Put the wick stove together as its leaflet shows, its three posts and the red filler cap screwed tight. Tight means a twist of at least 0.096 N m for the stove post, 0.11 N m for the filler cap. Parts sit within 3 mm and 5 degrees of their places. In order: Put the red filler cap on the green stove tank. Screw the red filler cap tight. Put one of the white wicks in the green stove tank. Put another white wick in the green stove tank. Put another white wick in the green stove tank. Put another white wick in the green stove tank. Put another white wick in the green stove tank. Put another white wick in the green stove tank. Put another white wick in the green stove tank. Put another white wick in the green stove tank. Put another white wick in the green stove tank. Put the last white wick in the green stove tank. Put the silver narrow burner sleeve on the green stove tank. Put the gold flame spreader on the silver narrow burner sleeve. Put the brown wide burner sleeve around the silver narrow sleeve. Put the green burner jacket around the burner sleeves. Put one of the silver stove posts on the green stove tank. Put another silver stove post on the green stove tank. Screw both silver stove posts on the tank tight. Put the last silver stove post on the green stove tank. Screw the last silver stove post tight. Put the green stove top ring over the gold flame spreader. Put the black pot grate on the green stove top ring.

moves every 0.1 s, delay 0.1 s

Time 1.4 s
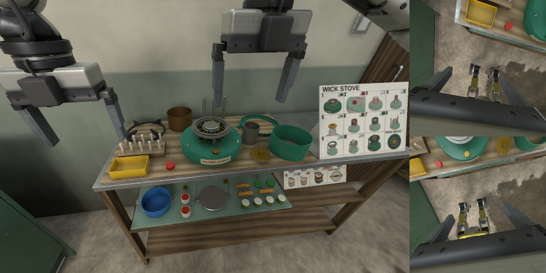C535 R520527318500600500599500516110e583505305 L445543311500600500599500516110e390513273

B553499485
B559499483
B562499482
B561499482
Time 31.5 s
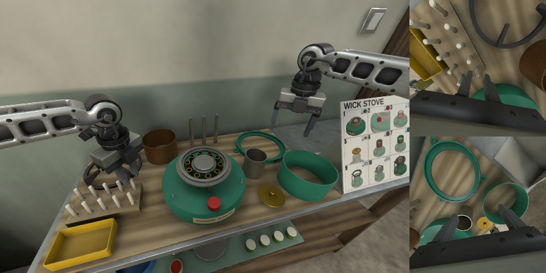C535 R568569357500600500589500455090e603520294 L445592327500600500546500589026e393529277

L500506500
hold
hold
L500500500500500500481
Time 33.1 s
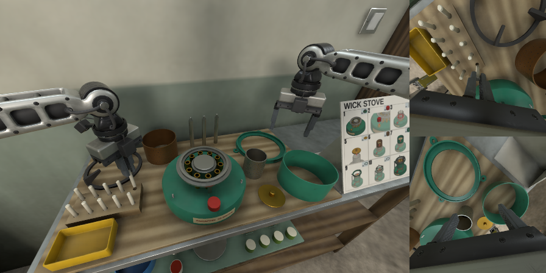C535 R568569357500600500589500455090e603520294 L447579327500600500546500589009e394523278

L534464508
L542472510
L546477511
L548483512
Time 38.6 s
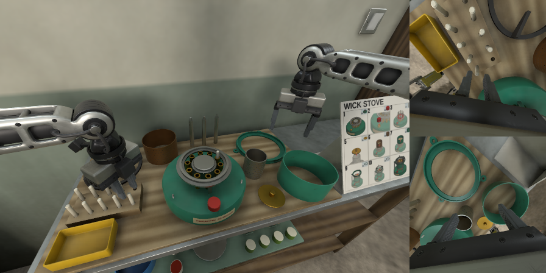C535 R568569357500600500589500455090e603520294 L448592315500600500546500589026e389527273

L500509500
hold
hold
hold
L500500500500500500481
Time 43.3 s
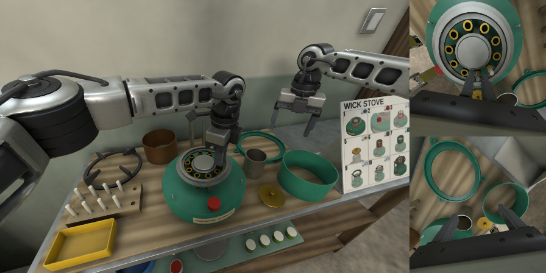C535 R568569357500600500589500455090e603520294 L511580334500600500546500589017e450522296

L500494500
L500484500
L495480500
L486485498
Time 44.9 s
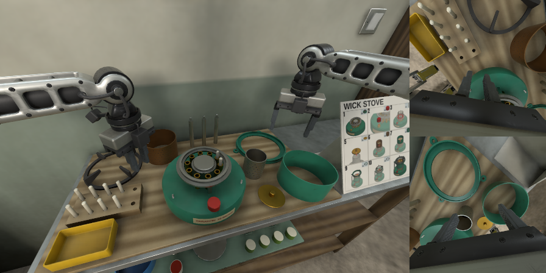C535 R568569357500600500589500455090e603520294 L450578327500600501546499589026e396521278

L458522494
L470527496
L483530498
L494527500
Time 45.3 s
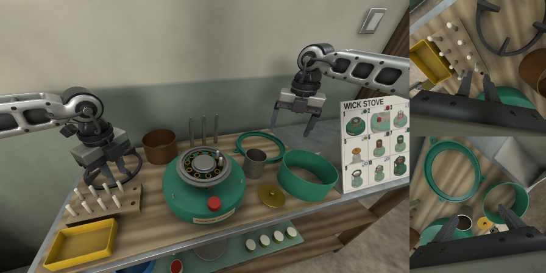C535 R568569357500600500589500455090e603520294 L436589325500600500546500589026e388525272

L499518500
L500508500
hold
hold
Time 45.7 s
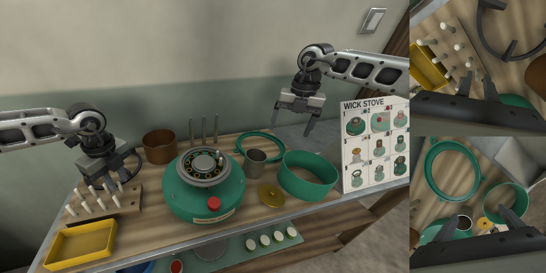C535 R568569357500600500589500455090e603520294 L436594325500600500546500589026e388527272

hold
L500500500500500500481
hold
hold
hold
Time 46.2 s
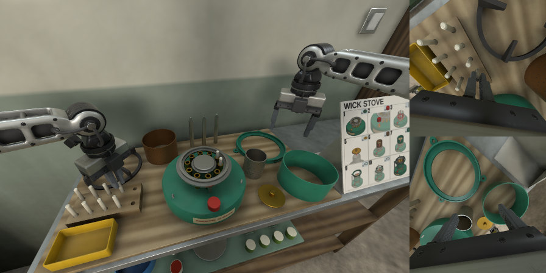C535 R568569357500600500589500455090e603520294 L436594325500600500546500589009e388527272

L500493500
L500480500500500500497
L503466501
L508457502
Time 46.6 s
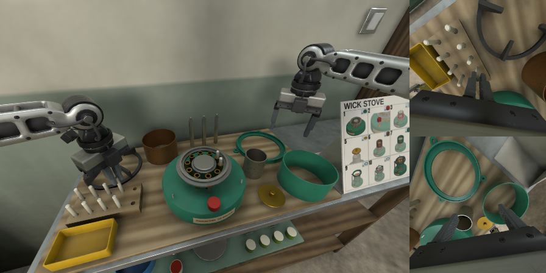C535 R568569357500600500589500455090e603520294 L436586325500600500546500589009e388524271

L519456506
L532462511
L542471514e531482524
L546478515e536484525
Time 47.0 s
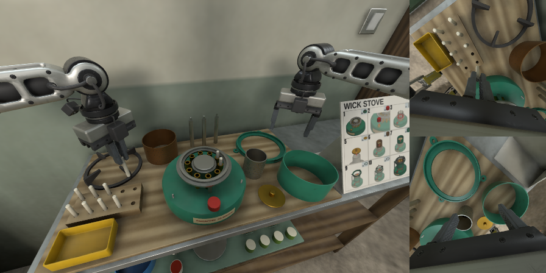C535 R568569357500600500589500455090e603520294 L449570329500600500547500589009e397517278

L548483516e540488525
L550487517
L551490517
L551493517
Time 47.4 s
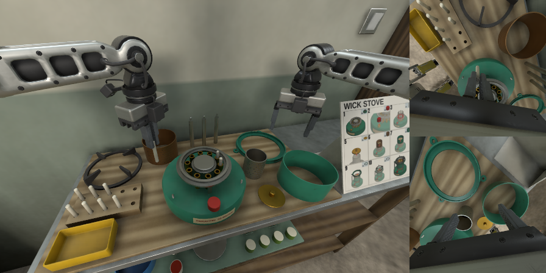C535 R568569357500600500589500455090e603520294 L470563336500600500546500589009e416513289

L551495517
L551496517
L550498516
L548501516
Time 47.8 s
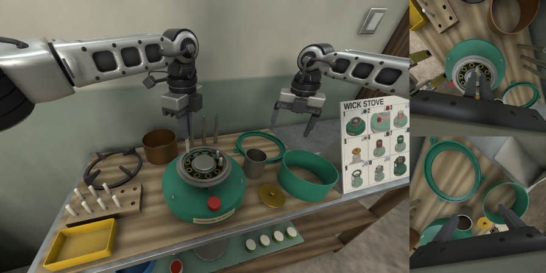C535 R568569357500600500589500455090e603520294 L492562343500600500546501589009e439513294

L539505514
L523508509
L509508504
L502504502
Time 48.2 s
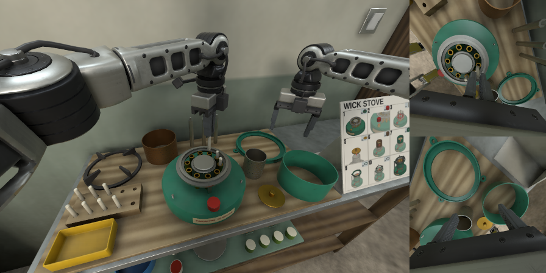C535 R568569357500600500589500455090e603520294 L503564346500600500546500589009e454516294

hold
hold
hold
L500506501
L500512501
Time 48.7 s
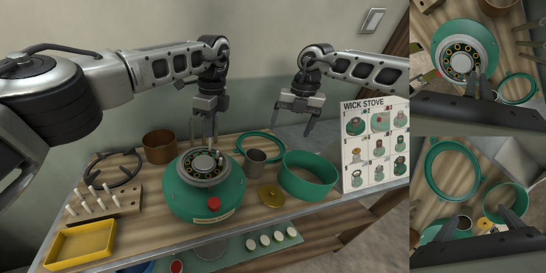C535 R568569357500600500589500455090e603520294 L504565347500600500546500589009e454517295

L500516500
L500516500
L500520500
L500523500
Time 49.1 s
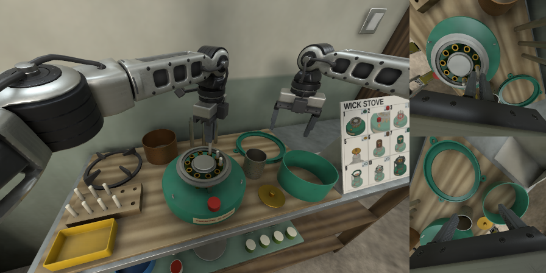C535 R568569357500600500589500455090e603520294 L504571347500600500546500589009e453520295

L500523500
L500518500
L500511500
hold
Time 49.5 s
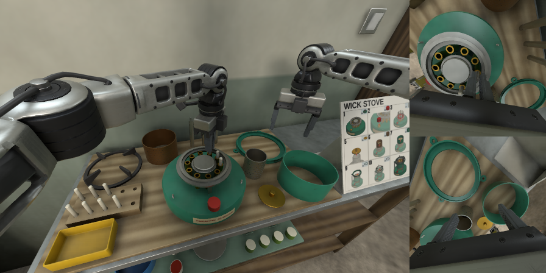C535 R568569357500600500589500455090e603520294 L504580347500600500546500589009e452524296

hold
L500501500500500500508
hold
hold
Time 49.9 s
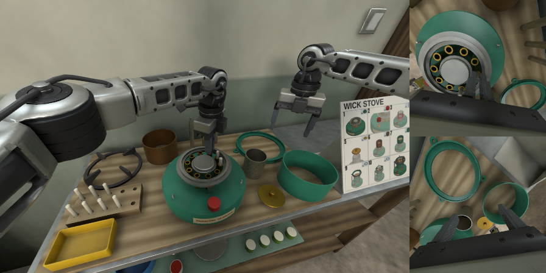C535 R568569357500600500589500455090e603520294 L504580347500600500546500589017e452524296

hold
L500493500
L500483500
L494479497
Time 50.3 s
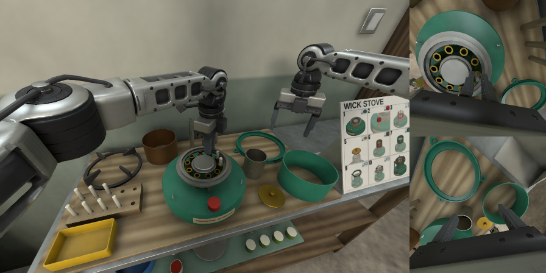C535 R568569357500600500589500455090e603520294 L504578347500600500546500589017e452523296

L483485491
L470492485
L458496478e444489495
L452499474499500500509e440491490
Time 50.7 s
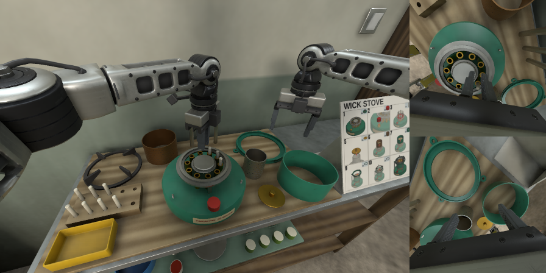C535 R568569357500600500589500455090e603520294 L495573342500600501546499589017e436518295

L449502472e440494485
L449504472
L449505473
L450507473
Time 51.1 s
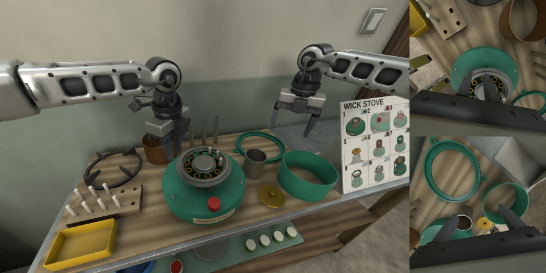C535 R568569357500600500589500455090e603520294 L473574330500600501547499589026e411517287

L450509473
L450512473
L451516474
L457522477e466511468
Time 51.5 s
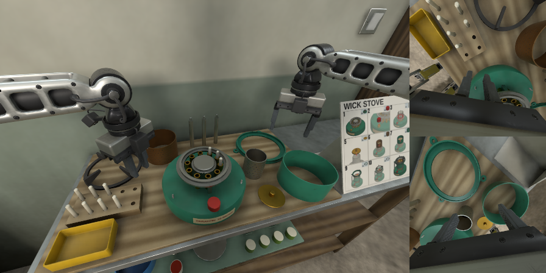C535 R568569357500600500589500455090e603520294 L451578319500600501547499589026e391520274

L467529482e476512475
L479531489e486512485
L491529496500500500500
L498521499
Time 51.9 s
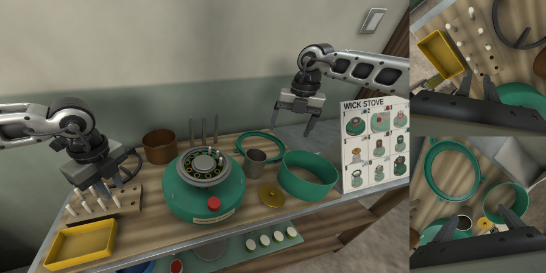C535 R568569357500600500589500455090e603520294 L439590313500600500546500589026e384525267

L500510500
hold
hold
hold
L500500500500500500481
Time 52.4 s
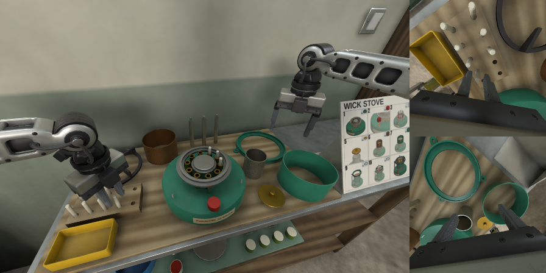C535 R568569357500600500589500455090e603520294 L439594313500600500546500589026e384526267

hold
hold
hold
L500493500
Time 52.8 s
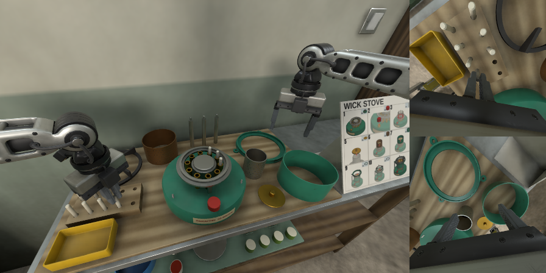C535 R568569357500600500589500455090e603520294 L439594313500600500547500589009e384526267

L500480500500500500497
L503466501500500500504
L508457501
L519456504
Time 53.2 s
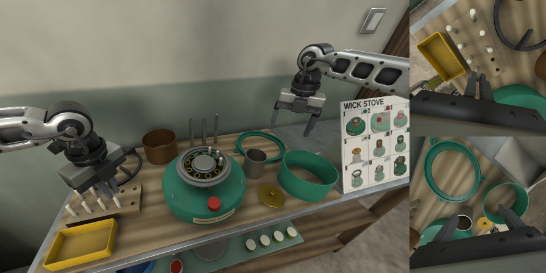C535 R568569357500600500589500455090e603520294 L440583313500600500546500589009e385521267

L532462507e522478520
L542471509e530479526
L548478510
L551484511
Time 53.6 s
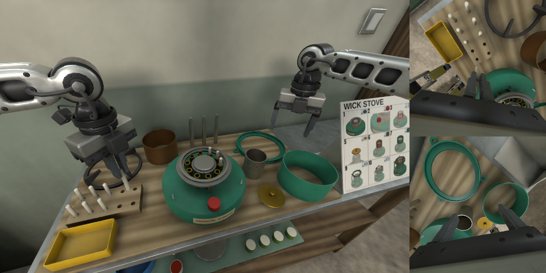C535 R568569357500600500589500455090e603520294 L454568316500600500546500589009e397513277

L551487511
L552490511
L552492512
L553495511e548494518
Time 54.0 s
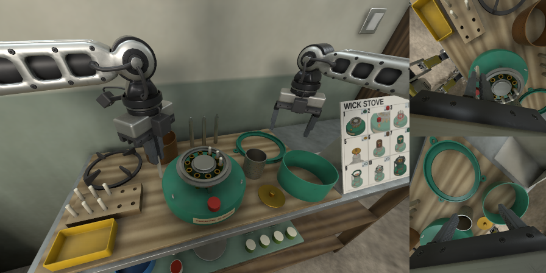C535 R568569357500600500589500455090e603520294 L477563320500600500546500589009e416510288

L553496511e549495514
L551498511
L549501511
L540505509
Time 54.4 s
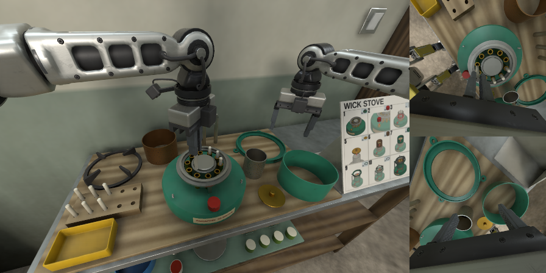C535 R568569357500600500589500455090e603520294 L499562325500600500546501589009e438509293

L524508506
L510508503
hold
hold
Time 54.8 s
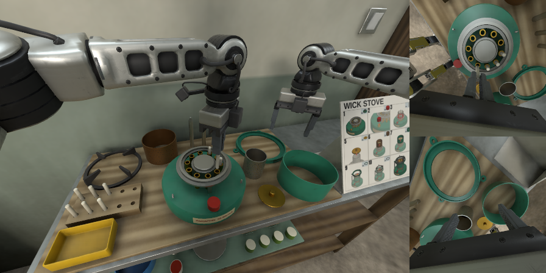C535 R568569357500600500589500455090e603520294 L508564327500600500546500589009e444511294

hold
hold
L500506501
L500512501
L500516501
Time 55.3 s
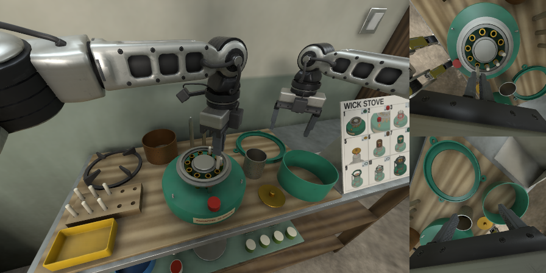C535 R568569357500600500589500455090e603520294 L508566327500600500546500589009e444512294

L499516500
L500520500
L500523500
L500523500
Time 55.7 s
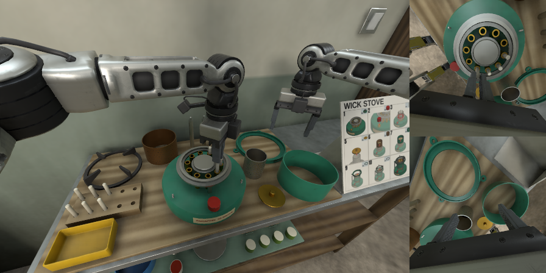C535 R568569357500600500589500455090e603520294 L508574327500600500546500589009e444516295

L500518501
L500510500
hold
hold
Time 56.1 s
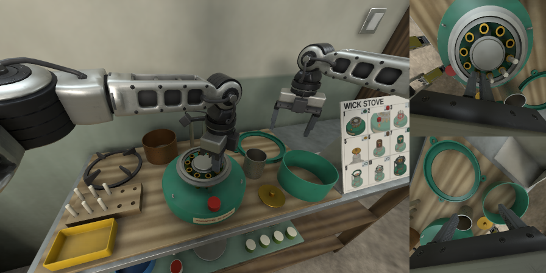C535 R568569357500600500589500455090e603520294 L508580327500600500546500589009e444519296

L500501500500500500514
L500501500500500500508
hold
hold
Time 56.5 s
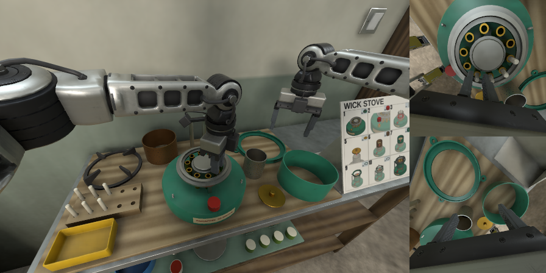C535 R568569357500600500589500455090e603520294 L508580327500600500546500589017e444519296

L500498500
L500489500
L498480500
L489481500
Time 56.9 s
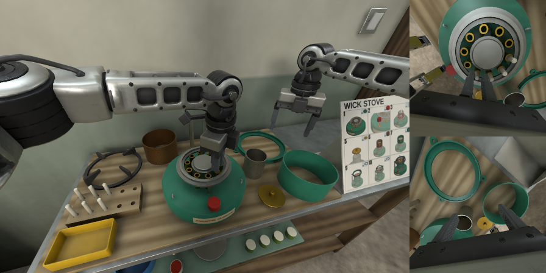C535 R568569357500600500589500455090e603520294 L508576327500600500546500589017e443517295

L477488499
L462494498
L451497497500500500509
L445500496e451496488
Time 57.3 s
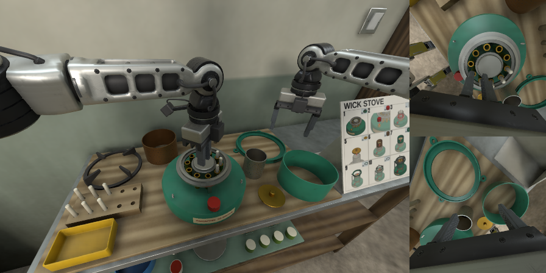C535 R568569357500600500589500455090e603520294 L493572327500600501546499589017e429514293

L445502496e453497485
L445503496
L445503497
L445505497
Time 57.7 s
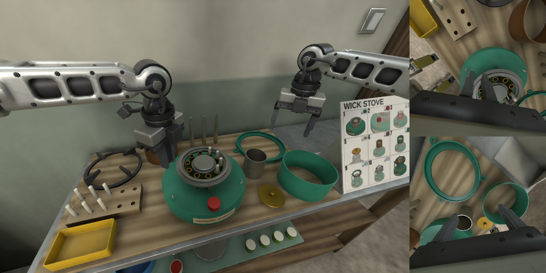C535 R568569357500600500589500455090e603520294 L469574325501600501547499589026e408515286

L446507497
L446508496
L446510496
L447514496e471507473
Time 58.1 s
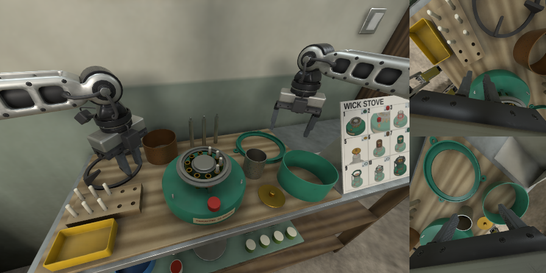C535 R568569357500600500589500455090e603520294 L446577324501600501547499589026e392518275

L450518497
L460523498
L472530498
L486529499
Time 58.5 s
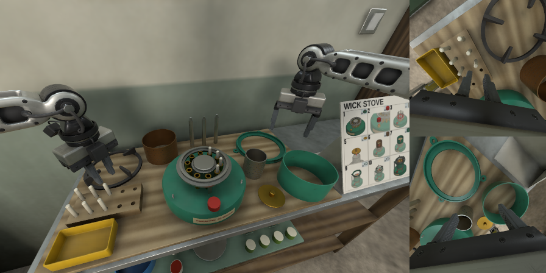C535 R568569357500600500589500455090e603520294 L429587323501600500547499588026e384523266

L495524500
L500514501
hold
hold
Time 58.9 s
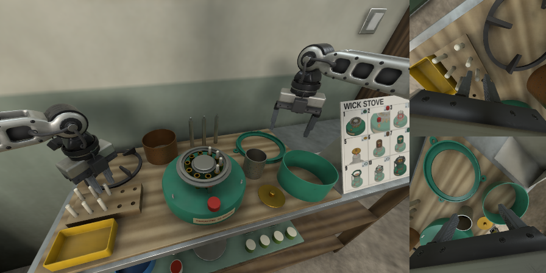C535 R568569357500600500589500455090e603520294 L427594323500600500547500589026e384526266

hold
L500500499
L500500500500500500481
L500500500
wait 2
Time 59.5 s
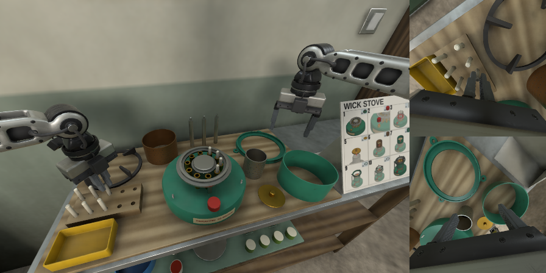C535 R568569357500600500589500455090e603520294 L427594323500600500547500589009e384526266

L500498500
L500487500500500500497
L501473501
L506462502
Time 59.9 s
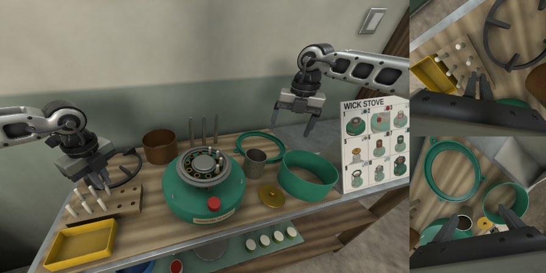C535 R568569357500600500589500455090e603520294 L427588323500600500547500589009e384524266

L513457505e509480507
L526462510e517480516
L539470514e526483525
L546477517e532486529
